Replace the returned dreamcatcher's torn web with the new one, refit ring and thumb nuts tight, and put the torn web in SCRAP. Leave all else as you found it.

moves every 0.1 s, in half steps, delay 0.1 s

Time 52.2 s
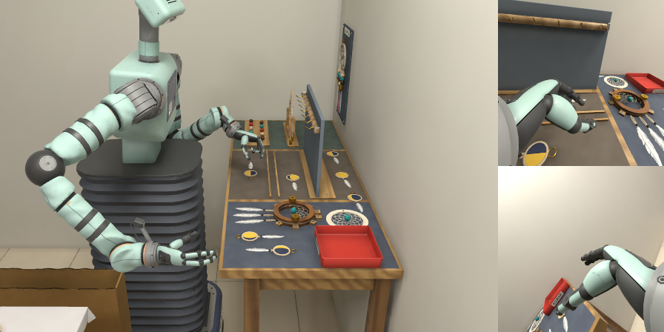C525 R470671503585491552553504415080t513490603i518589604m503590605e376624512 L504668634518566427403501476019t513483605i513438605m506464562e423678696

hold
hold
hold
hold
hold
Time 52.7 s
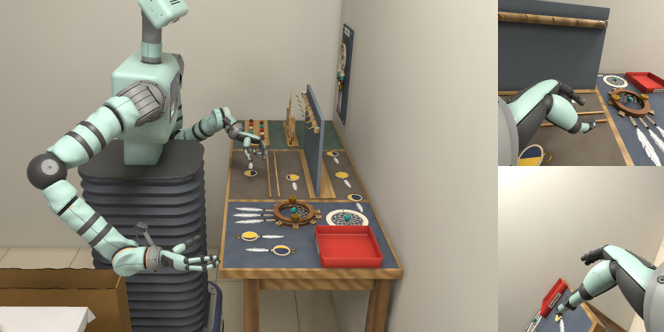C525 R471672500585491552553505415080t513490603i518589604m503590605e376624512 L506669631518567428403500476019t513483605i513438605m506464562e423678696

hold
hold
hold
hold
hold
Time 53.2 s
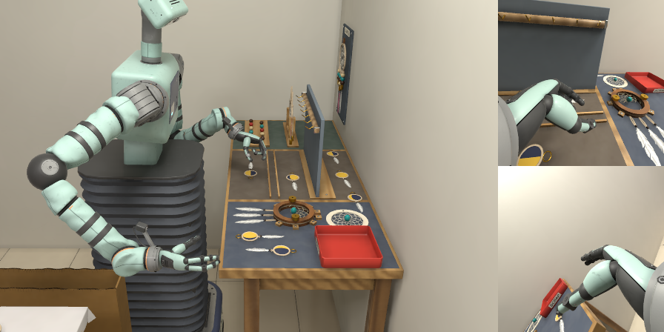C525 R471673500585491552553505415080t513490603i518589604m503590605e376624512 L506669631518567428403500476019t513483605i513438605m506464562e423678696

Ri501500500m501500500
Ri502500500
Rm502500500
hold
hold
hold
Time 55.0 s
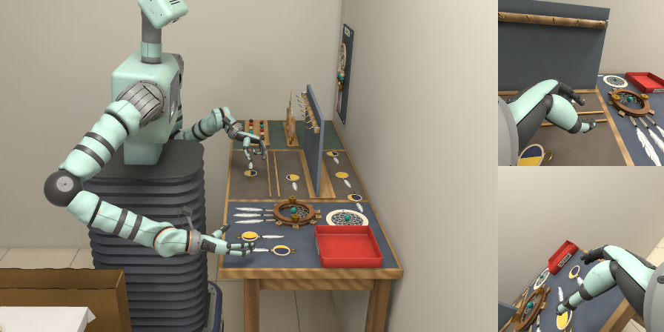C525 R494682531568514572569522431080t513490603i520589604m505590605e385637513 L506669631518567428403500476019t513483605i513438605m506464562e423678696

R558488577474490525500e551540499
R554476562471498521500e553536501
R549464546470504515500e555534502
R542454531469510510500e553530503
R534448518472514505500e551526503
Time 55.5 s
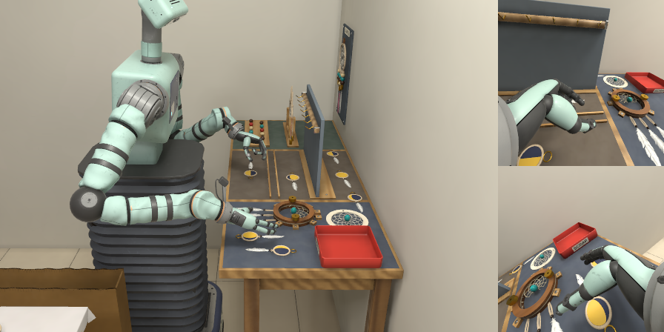C525 R508681549557541571569523431080t513490603i520589604m506590605e399649514 L506669631518567428403500476019t513483605i513438605m506464562e423677696

R528444507476518500500e546524506
R521444502477518498500e542520507
R514448500481516495500e536514506
R508460499487514494500e525512504
R504472499491510495500e517508503
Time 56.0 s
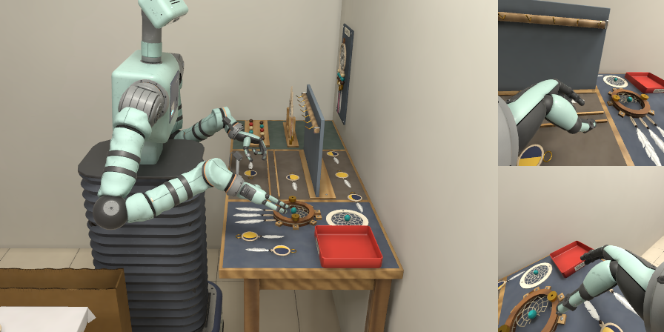C525 R517666551566557548556504417080t513490603i520589604m506590605e411654515 L506669631518567428403500476019t513483605i513438605m506464562e423677696

R500484500
hold
hold
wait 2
R498494502
R496492503
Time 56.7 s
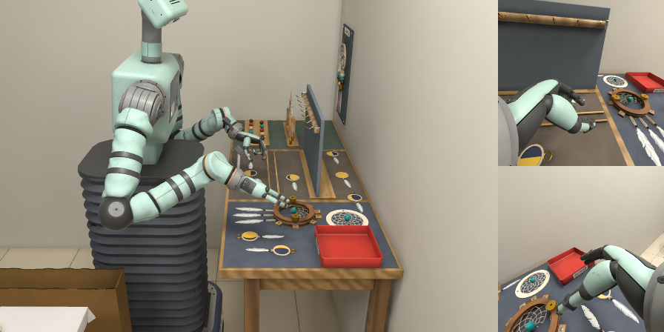C525 R518663550570558543553500415080t513490603i520589604m506590605e413655515 L506669631518567428403500476019t513483605i513438605m506464562e423677696

R496494503
hold
hold
R507516503t500504501i500493501m500496500 L498506502t500497500i500503500e502500510
R516534501t500509501i500487501m500490500 L498514502t500496499e503498520
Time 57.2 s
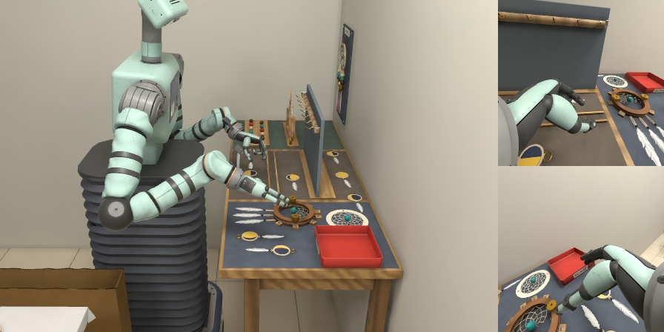C525 R518663551570557543553500415080t513490603i520589604m506590605e413655515 L506669631518567428403500476019t513483605i513438605m506464562e423677696

R521542502t500511501i500486501m500488500 L500524500t500498500i500501500e500498520
R521546502t500513500i500488500m500488500 L500530500t500497500i500502500
R516540501t500511500i500490500m500488500 L498528502t500493499i500507499m500500499
R510526500t500510500i500496500m500490500 L498522502t500499500i500501500m499500500
R504512501i500497500m500495500 L498514502t500502500
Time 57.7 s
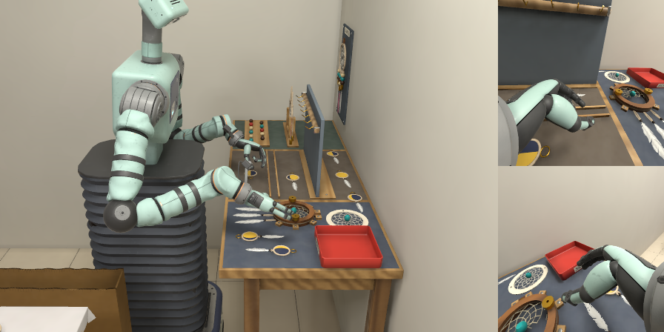C525 R524675551570557543553500415053t513506605i520570606m505573605e415659519 L506677631518567428403500476011t513477604i513444605m506464562e422677700

Rt500505500i500498500 L498508502
Rt501517498i500491499m500493499 L498502500
Rt500503500i500498500m500498500
Rt500498500i500501500
hold
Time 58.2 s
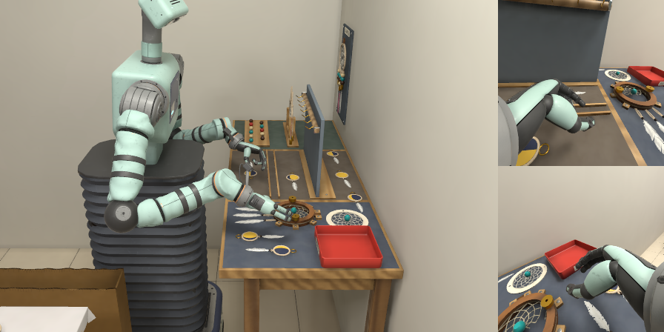C525 R524676551570557543553500415035t513518604i520564605m505566605e415660519 L506679631518567428403500476015t513480604i513442605m505464562e421677701

hold
hold
hold
R506496511490500514500
R516498524481498530500e565506501
R524500532476498539500e592512516
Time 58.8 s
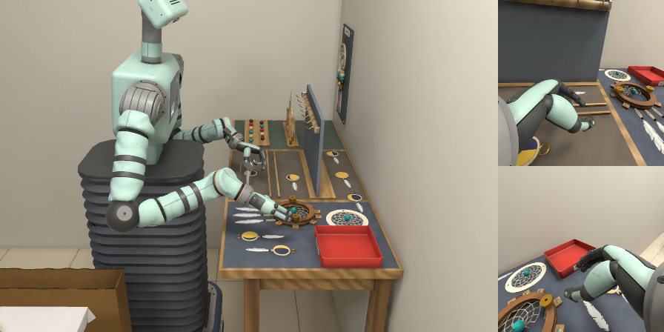C525 R525676551567562541552500415043t513512604i520567605m505567605e418660520 L506679631518567428403500476015t513480604i513442605m505464562e421677701

R529502538472498546500e606522538
R532504543470498548500
R532504545470496548500
R530508543468496548500
R525514538468496546500
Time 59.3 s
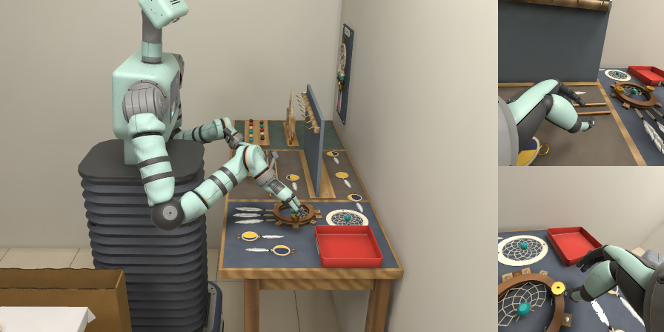C525 R532679561533592523555501416043t513512604i520567605m505567605e446666533 L506679631518567428403500476015t513480604i513442605m505464562e421677701

R517520525470498540500
R506524511475498533500
R500522502487498519500e519496517
R498518498e505496493
R498510498e501498492
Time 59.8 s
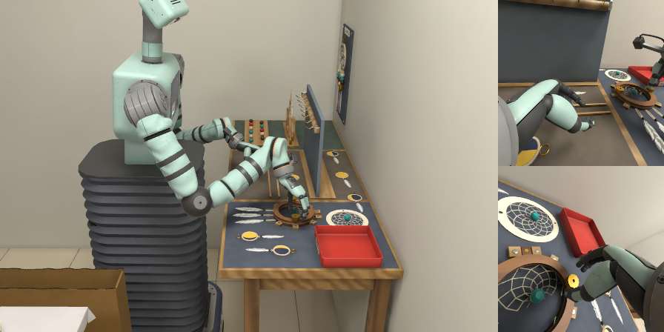C525 R536686567500600500557500418043t513512604i520567605m505567605e461667550 L506679631518567428403500476015t513480604i513442605m505464562e421677701

R498504498e501498496
Re502498498
hold
hold
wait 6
R496500499t500505500i500495500m500495500
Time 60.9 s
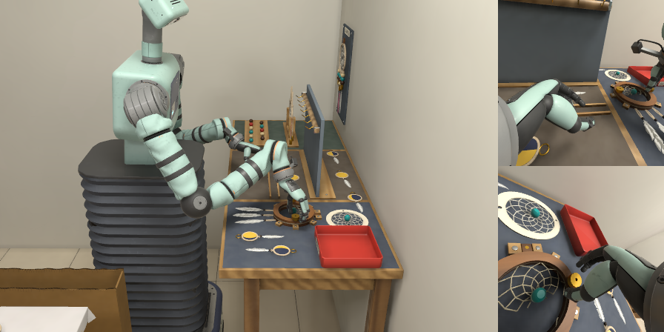C525 R535688566500600500557500418043t513512604i520567605m505567605e461666548 L506679631518567428403500476015t513480604i513442605m505464562e421677701

R494502499498500500500
R496502501i500495500m500495500
R498502502t500504500i500495500m500495500
R498500500t500504500i500495500m500495500
Rt500504500i500495500m500495500
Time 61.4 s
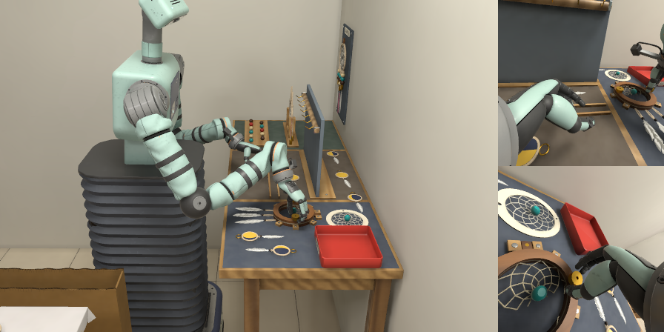C525 R535689566500600500557500418031t513517605i520561605m505561605e460667548 L506679631518567428403500476015t513480604i513442605m505464562e421677701

Rt500504500i500494500m500495500
Rt500504500i500495500m500495500
Rt500502500i500494500m500495500
Rt500499500i500494500m500495500
Rt500501500i500499500m500499500
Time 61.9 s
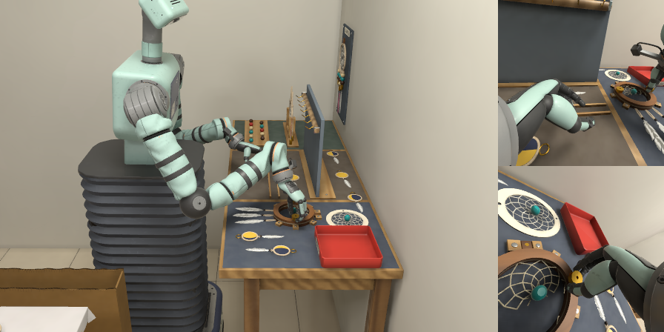C525 R535689566500600500557500418021t513520605i520554606m505554606e460667548 L506679631518567428403500476015t513480604i513442605m505464562e421677701

Rt500511497i499496498m500496498
Rt501521494i499493497m500493497
Rt502527491i498489496m499490495
Rt503525491
Ri498487496m499489495
R498498500500496500500
R498496500500468500500
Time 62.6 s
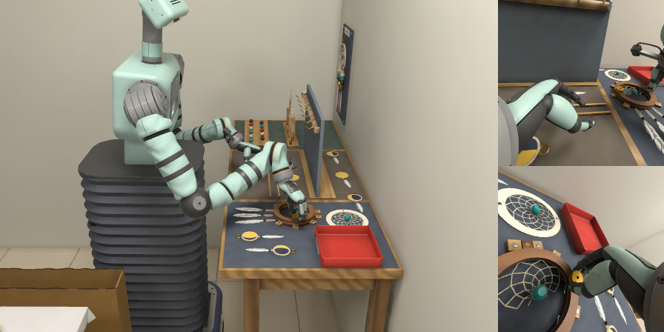C525 R535689566500600500557500418017t512523604i520553605m505552605e460667548 L506679631518567428403500476015t513480604i513442605m505464562e421677701

R498496500500436500500
R498498500502412500500
R498498500502398502500e488418372
R498496500500392502500
R498496500500390500500
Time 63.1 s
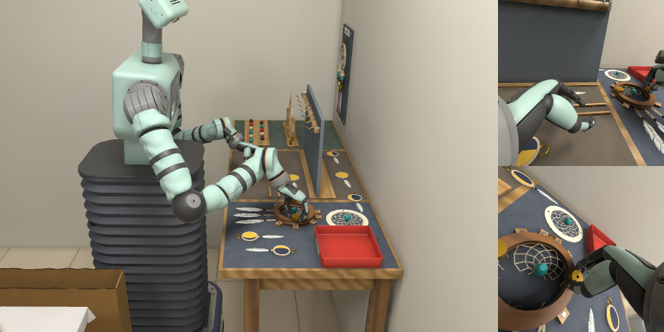C525 R535689566500600500595500467016t514524604i520553606m505552605e458654524 L506679631518567428403500476015t513480604i513442605m505464562e421677701

R496498501502390500500
R496498499502390502500t500522492i498486495m500489495
R498498498500390502500
R500498498500392500500e535468502
R502496498502392500500
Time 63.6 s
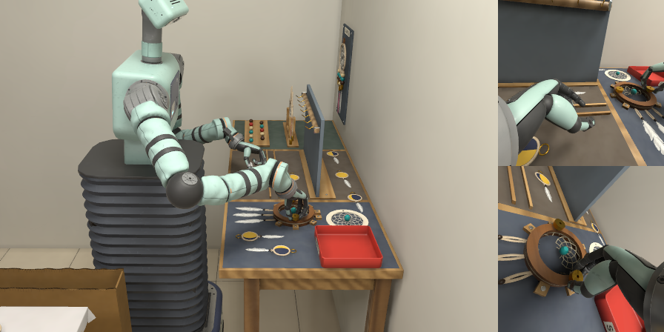C525 R534689566499600499582501558016t515524604i521553606m505552605e460634508 L506679631518567428403500476015t513480604i513442605m505464562e421677701

R500496498502390500500
R500498498500390500500
R500498500500390500500
R500496500500390500500
R500496500498390500500
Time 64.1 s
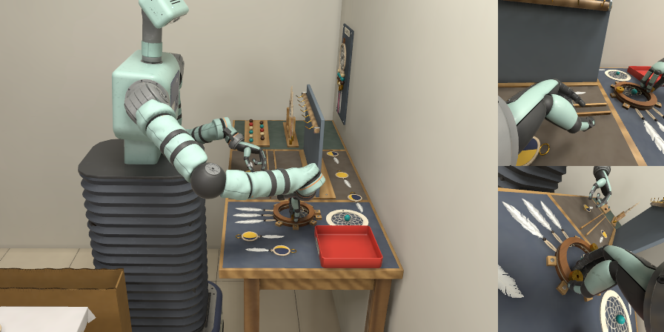C525 R535689566500600500482500598016t514524604i521553606m505552605e475633519 L506679631518567428403500476015t513480604i513442605m505464562e421677701

R500496500498392500500
R500496498498390500500
R500496498498390500500t499522492
R500498500498390498500
R500496500498390498500e526482542
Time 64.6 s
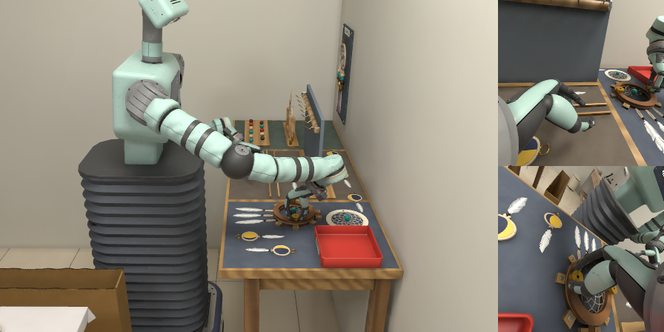C525 R535689566500600501406500534016t514524604i521553606m505553605e492629539 L506679631518567428403500476015t513480604i513442605m505464562e421677701

R500496500498392498500e525472524
R500496500498390500500e516470509
R498496500498390500500e508476497
R498496502498392500500e497486484
R498498502500396500500e489502473
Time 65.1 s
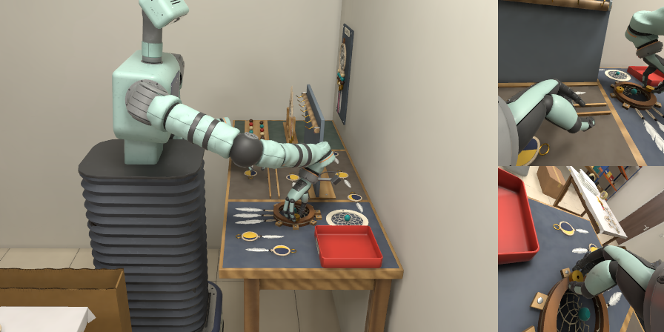C525 R535689566500600500424500435016t513524604i521552606m505553605e496623543 L506679631518567428403500476015t513480604i513442605m505464562e421677701

R498498500500406500500
R498496500500422500500
R498496500500456500500
hold
Rt502522492i496486494
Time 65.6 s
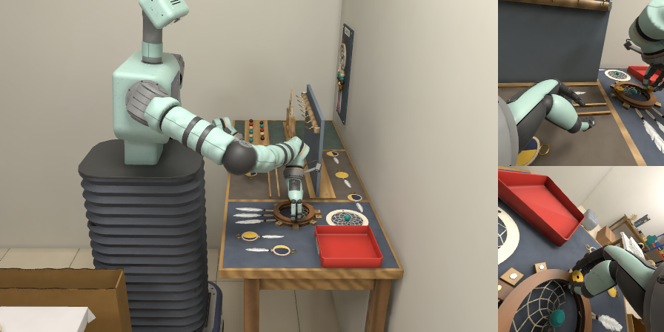C525 R535689566500600500490500400016t513524604i521552606m505553605e492626536 L506679631518567428403500476015t513480604i513442605m505464562e421677701

hold
Rt501517495i497489496m500491496
Rt500506499i500496499m500497499
R498498500500508500500t500500499i501501500m500501500
R498498502500536500500t500499500i501501500m500502500
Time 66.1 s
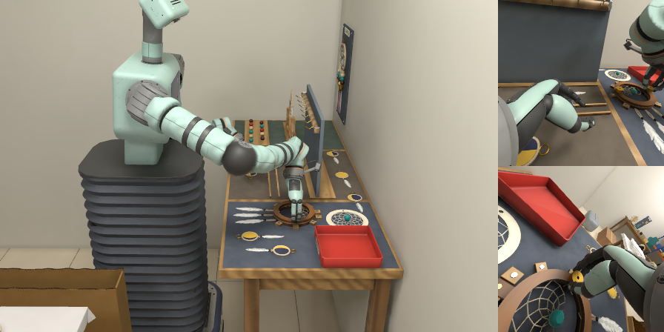C525 R535689566500600500491500400017t512522604i520552605m505553605e492626535 L506679631518567428403500476015t513480604i513442605m505464562e421677701

R498498502500564500500t500499500i501502500m500502500
R498498500500586500500t501499500i501502500m500502500
R498496500500602500500t501496500i500507500m500505500
R498494500500608500500m500506500
R498496500500606498500t500498500i499505500m501504500
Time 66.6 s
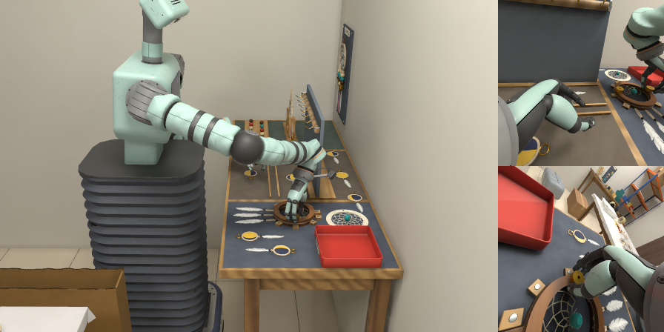C525 R535689566500600500432500427024t512520604i521556606m505556605e497620543 L506679631518567428403500476015t513480604i513442605m505464562e421677701

R498496500502606498500
R498496498502606500500
R498498498502606500500
R498498498500606500500
R498496498502606500500
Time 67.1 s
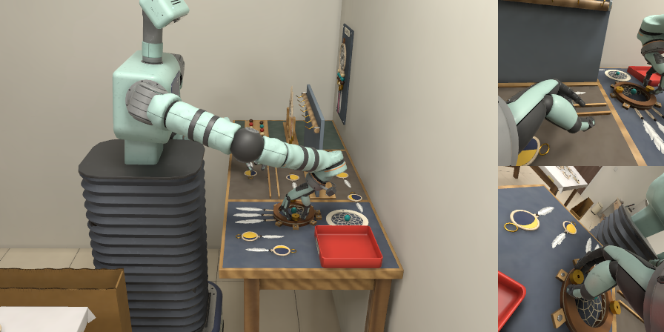C525 R535689566500600500401500512030t513518604i520561606m506560605e496619540 L506679631518567428403500476015t513480604i513442605m505464562e421677701

R498496498502608500500
R496496499502608500500e447492420
R496496499502606498500
R496498501502606498500
R496498501502606498500e444474439
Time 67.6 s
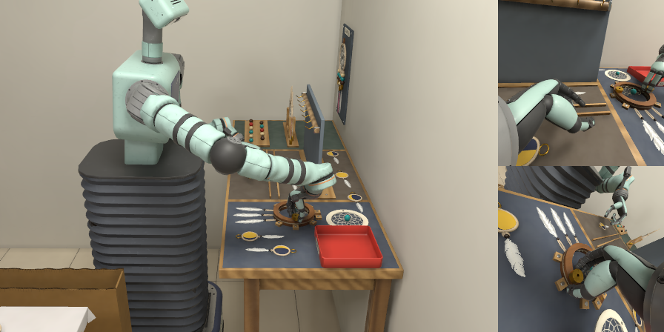C525 R535689566499600499470500595030t513518604i520561606m506560605e483617519 L506679631518567428403500476015t513480604i513442605m505464562e421677701

R496496501500604498500
R496498501500600498500
R497496505501580496500e503434493
R495494507502560498500
R493494507502550502500e493494493
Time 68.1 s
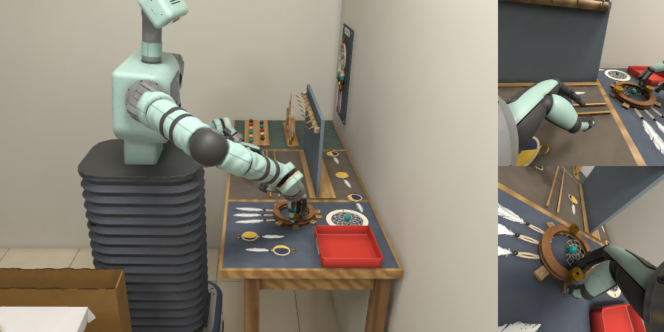C525 R535689566500600499559501581030t513518604i520561606m506560605e475605509 L506679631518567428403500476015t513480604i513442605m505464562e421677701

R495496505502548500500e470544481
R498498500500566500500e464570482
R500496498500590500500
R500496500499606496500
R503494504499610496500
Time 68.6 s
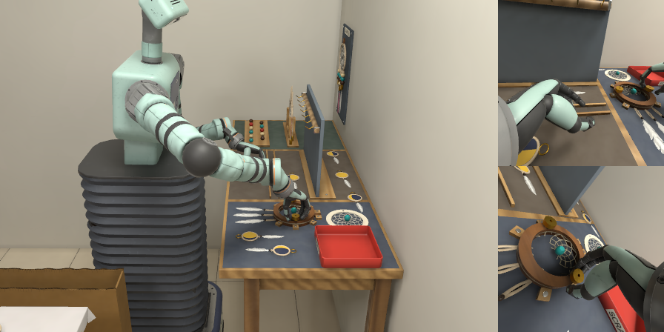C525 R534689566498600500595502531030t513518604i520561606m506560605e470614507 L506679631518567428403500476015t513480604i513442605m505464562e421677701

R501496504500610498500
R498498502500610500500e543552559
R498498502498600500500
R496496503498586500500
R496498503498558500500
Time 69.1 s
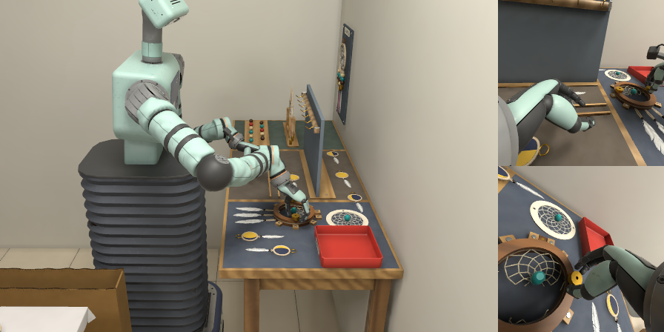C525 R535689566500600501576501435030t513518604i520561606m506560605e478629519 L506679631518567428403500476015t513480604i513442605m505464562e421677701

R496498503498524500500
hold
hold
Ri500499500
Rt500505500i500494500m500495500
hold
